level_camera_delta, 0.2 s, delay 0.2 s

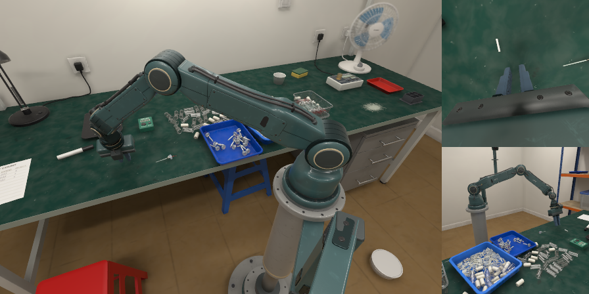R -361 585 599, -9 94 34, 96 0 26, 17. Camera 624, 0 66 75, 100 0 0

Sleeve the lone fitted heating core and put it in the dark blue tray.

R462477541511503503500
